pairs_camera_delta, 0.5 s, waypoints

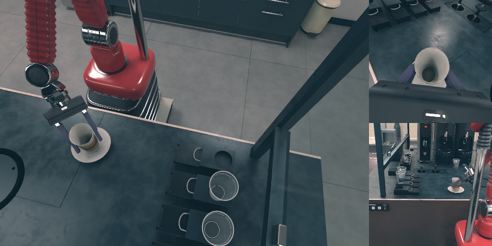R -353 75 791, 37 85 37, -83 49 -29, 74. Camera 806, 3 -47 -88

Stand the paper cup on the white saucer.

position x=+0 y=+0 z=+1 rotation rx=+0.2 ry=+0.0 rz=+0.0 grip=+34
